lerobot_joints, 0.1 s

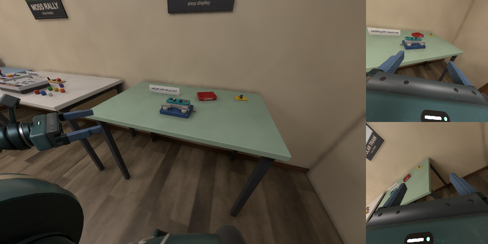R joints -23 40 68 138 -97 63 19, 358 -430 208, 97 15 -17, 7 -90 -42, 110. L joints -37 36 70 131 118 -60 140, 324 395 172, 85 -51 -13, -51 -86 -1, 110. Torso joints 245. Base. Head 18 35. Camera 113 27 390, 77 25 -58, 31 -95 0
{"right_j1.pos": -22.9, "right_j2.pos": 40.0, "right_j3.pos": 68.1, "right_j4.pos": 137.8, "right_j5.pos": -96.6, "right_j6.pos": 63.0, "right_j7.pos": 19.3, "right_grip.pos": 100, "left_j1.pos": -37.1, "left_j2.pos": 36.3, "left_j3.pos": 69.8, "left_j4.pos": 131.2, "left_j5.pos": 117.6, "left_j6.pos": -60.3, "left_j7.pos": 139.9, "left_grip.pos": 100, "t1.pos": 245.1, "forward.pos": 0.0, "left.pos": 0.0, "turn_left.pos": 0.0, "pan.pos": 18.1, "tilt.pos": 35.4}

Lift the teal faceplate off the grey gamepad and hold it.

{"right_j1.pos": -22.9, "right_j2.pos": 40.1, "right_j3.pos": 67.9, "right_j4.pos": 137.8, "right_j5.pos": -96.7, "right_j6.pos": 63.0, "right_j7.pos": 19.4, "right_grip.pos": 100, "left_j1.pos": -37.1, "left_j2.pos": 36.4, "left_j3.pos": 69.7, "left_j4.pos": 131.1, "left_j5.pos": 117.5, "left_j6.pos": -60.3, "left_j7.pos": 139.9, "left_grip.pos": 100, "t1.pos": 245.1, "forward.pos": 1.1, "left.pos": 0.6, "turn_left.pos": 0.0, "pan.pos": 18.1, "tilt.pos": 35.4}
